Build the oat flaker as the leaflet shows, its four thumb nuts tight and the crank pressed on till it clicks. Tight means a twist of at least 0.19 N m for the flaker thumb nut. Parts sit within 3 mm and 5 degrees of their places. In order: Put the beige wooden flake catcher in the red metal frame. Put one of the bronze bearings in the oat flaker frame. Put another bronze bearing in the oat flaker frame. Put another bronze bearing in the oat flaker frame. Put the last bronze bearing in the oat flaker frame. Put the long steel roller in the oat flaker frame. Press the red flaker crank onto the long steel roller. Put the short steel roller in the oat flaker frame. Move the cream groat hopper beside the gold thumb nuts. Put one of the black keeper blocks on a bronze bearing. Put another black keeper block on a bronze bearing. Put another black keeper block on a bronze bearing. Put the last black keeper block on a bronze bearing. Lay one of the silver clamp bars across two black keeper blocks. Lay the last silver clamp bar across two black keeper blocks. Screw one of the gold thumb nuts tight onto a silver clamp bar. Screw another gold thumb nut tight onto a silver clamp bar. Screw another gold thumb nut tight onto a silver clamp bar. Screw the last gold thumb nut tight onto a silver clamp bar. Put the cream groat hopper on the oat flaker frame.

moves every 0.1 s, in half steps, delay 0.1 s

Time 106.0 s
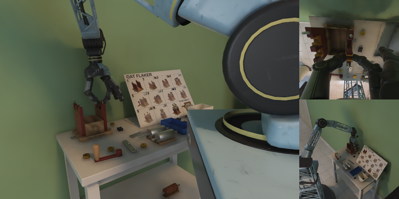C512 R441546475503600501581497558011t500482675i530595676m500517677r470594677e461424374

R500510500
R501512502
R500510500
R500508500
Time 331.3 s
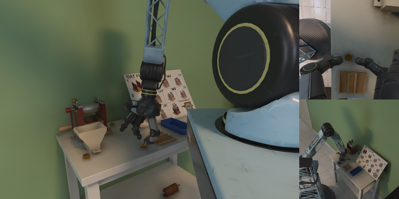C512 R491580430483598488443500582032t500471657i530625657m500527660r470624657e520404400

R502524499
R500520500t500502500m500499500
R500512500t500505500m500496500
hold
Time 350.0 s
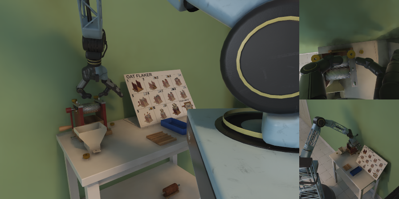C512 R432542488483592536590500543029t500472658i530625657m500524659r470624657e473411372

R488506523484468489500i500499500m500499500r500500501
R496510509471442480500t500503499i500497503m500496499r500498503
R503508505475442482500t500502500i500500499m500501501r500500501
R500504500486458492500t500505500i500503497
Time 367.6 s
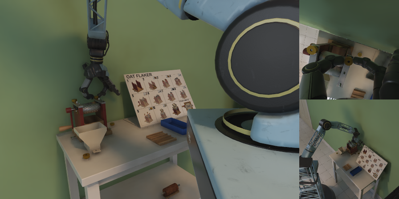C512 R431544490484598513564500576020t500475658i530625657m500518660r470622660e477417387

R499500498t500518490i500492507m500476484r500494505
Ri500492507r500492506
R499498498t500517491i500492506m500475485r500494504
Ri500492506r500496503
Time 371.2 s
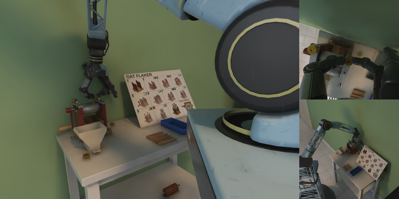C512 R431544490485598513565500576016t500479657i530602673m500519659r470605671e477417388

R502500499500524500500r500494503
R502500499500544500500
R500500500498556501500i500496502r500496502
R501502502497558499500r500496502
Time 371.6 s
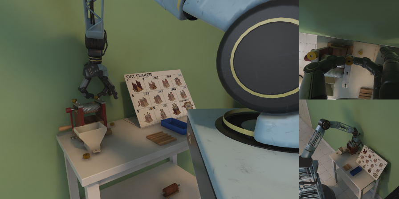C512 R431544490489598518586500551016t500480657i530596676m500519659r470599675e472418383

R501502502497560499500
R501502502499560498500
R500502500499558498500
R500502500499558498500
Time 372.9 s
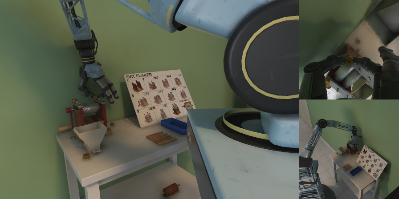C512 R432544490505598520597500476016t500480657i530594677m500519659r470596676e455430373

R499502498500492500500t500499500m500499500r500501500
R500502500500486500500m500499500r500501500
R500502500500462500500t500499500m500499500
R498502501500434500500t500499500m500500499
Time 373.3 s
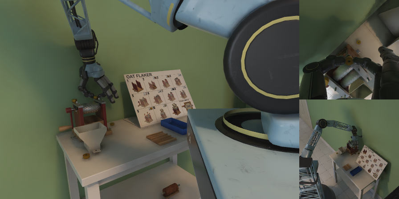C512 R431544490502598520600500491020t500478657i530594677m500521660r470597676e458427374

R500500500500422500500t500496500m500503500
R500502500501422502500t500495500i500513493m500504499r500511494
R499500498501422502500t500495500i500519490m500505500r500519488
R498498501500422500500t500496500i500523485m500502500r500520487
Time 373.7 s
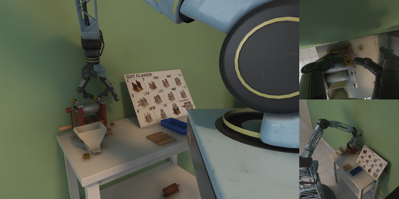C512 R431544490489598518584500555029t500473657i530609669m500525659r470609669e470419382

R497498502500434500500t500499501r500515490
R498498501497460499500i500510491r500511491
R499500498497480499500t500505501i500510492m500498501r500508493
R500500500500490500500t500506500m500496500
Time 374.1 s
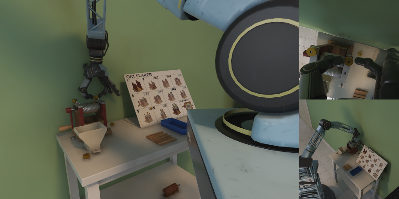C512 R430544490485598513566500575029t500473658i530617663m500525660r470622659e477417387

R500500500500494500500m500495500r500503498
Rm500495500
Rt500503500m500495500
Rt500503498i500501499m500492496r500497503
Rt500509494i500498502m500483490r500494505
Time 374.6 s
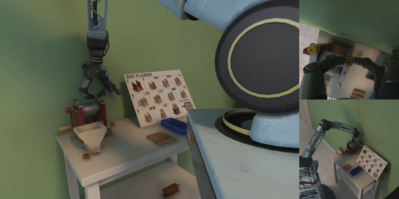C512 R430544490484598513564500577020t500477658i530622659m500521661r470625657e478417388

Rt500515490i500494505m500474483r500492506
Ri500491507m500476485r500492506
R502498499500502500500t500516491i500491507m500474485r500492506
R502496499500508500500t500516492i500492506r500492505
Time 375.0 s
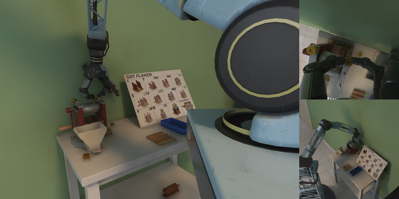C512 R430544490485598513564500577017t500479656i530616665m500519659r470616664e477417388

R502496499500528500500i500493505r500492505
R502498499500546500500t500515492m500476486r500492505
R502498499497556499500i500498501m500475485r500492505
R500500500496558500500t500515491m500474484r500492505
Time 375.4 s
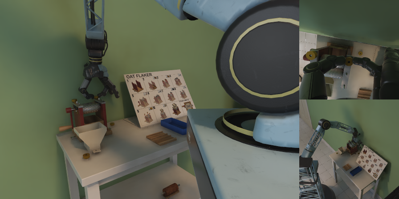C512 R431544490487597520580499559016t500479657i530608671m500519659r470605671e473417383

R501498502497502499500i500499500r500492504
R501500502i500496502r500492504
Ri500495503
Ri500494503r500496502
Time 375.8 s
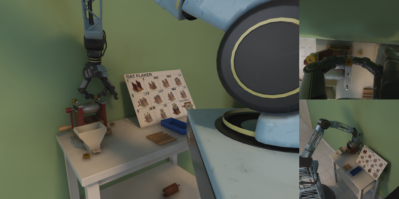C512 R431544490488597519581499559016t500479657i530605672m500519659r470596675e473418383

hold
Rt500512494i500498501m500479489r500499500
R502498499498498501500t500504498i500502499m500492497r500501500
R502498499497494502500t500499500i500503499m500499500
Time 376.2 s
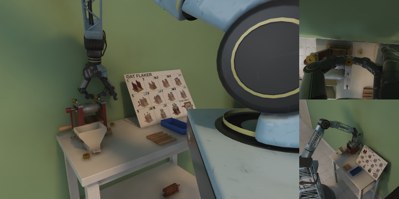C512 R431544490488597519581499559017t500479657i530601674m500519660r470594676e473418383

R502500499498492501500m500500499
R501500497498490501500t500500499m500501499
R499500498497484499500t500500499
R500498500497478499500t500498500m500502500
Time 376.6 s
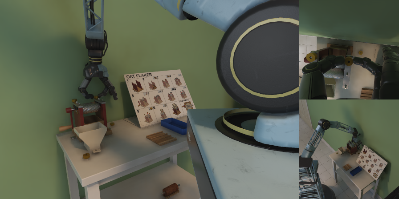C512 R431544490486598516577500564021t500477657i530604673m500521660r470596676e475417385

R500498500499478498500t500496500m500504500
R500498500499484498500t500503500i500521485m500496499r500528481
R500500500500488500500t500511496i500516489m500484493r500523486
R500500500500490500500t500517492i500506495m500475486r500511493
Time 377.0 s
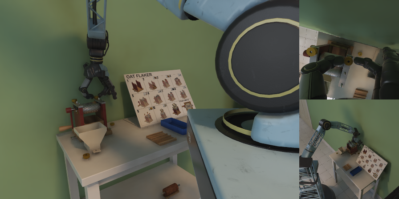C512 R431544490485598513567500575022t500476657i530612667m500521659r470609669e477417387

Rt500516492i500494504m500477486r500493505
Ri500492506m500477486r500492506
Rt500516492i500492505m500476486r500492505
Rt500516492i500492505m500475486r500493504
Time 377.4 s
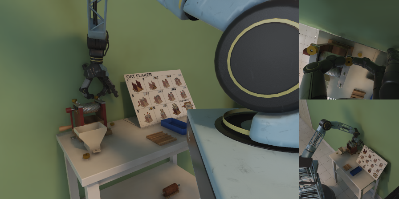C512 R430544490484598513564500577016t500479657i530612667m500518658r470610669e478417388

Ri500493504
R503498498500504500500i500492504r500494503
R503500498500510500500i500493504r500493503
R503500498500530500500i500493503r500494503
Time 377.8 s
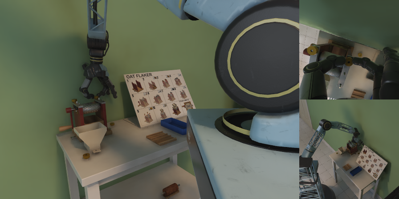C512 R430544490484598514566500575016t500479657i530601674m500518659r470601673e477417387

R503500498497550499500i500495502m500475485r500494503
R503502498496558500500
R503502498495558499500
R503502498495544499500
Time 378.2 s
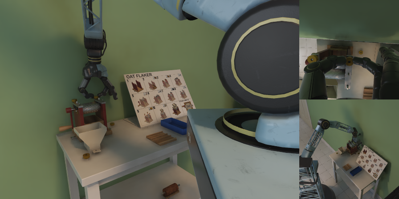C512 R431544490490597520590500544015t500480657i530596676m500519660r470595676e470419381

R503504498495528499500i500499501
R505504497495522499500
R504504495495522499500
R504502495496520498500
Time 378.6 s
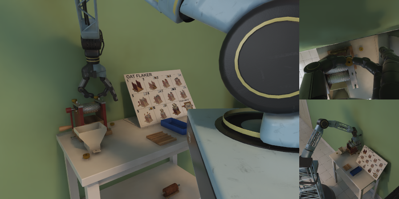C512 R431544490493598520596501527015t500480657i530595676m500518659r470595676e466421379

R502504496497522499500
R502504496497536499500
R504504495499550498500
R501504495499558498500
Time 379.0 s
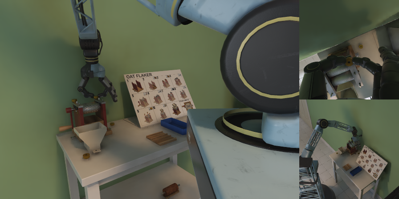C512 R431544490498598520600501506015t500480657i530595677m500518659r470595676e460425376

R501504495499556498500
R501504495499534498500
hold
R499502494502502499500
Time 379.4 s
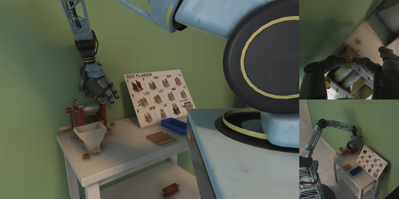C512 R432544490504598519597501475015t500480657i530595677m500518659r470595676e456430374

hold
hold
R500500500
hold
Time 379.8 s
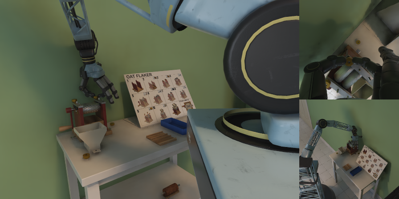C512 R432544491505598520597501475014t500480657i530595677m500518659r470595676e455430374

hold
Rt500517491m500474484
R500500500
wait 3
R500500500
hold
hold
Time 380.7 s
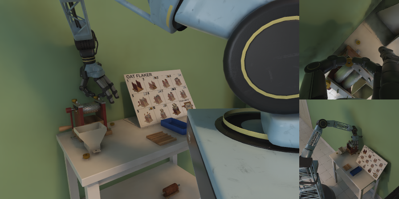C512 R432543491505598520597501475013t500481657i530595677m500518659r470595676e455430374

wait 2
R499502494500498500500t500509495m500484492
R499504491500494500500t500501500m500498500
R498504489500492500500t500499500m500500501
R498504492499486498500m500501500
R499506494499462498500t500500499
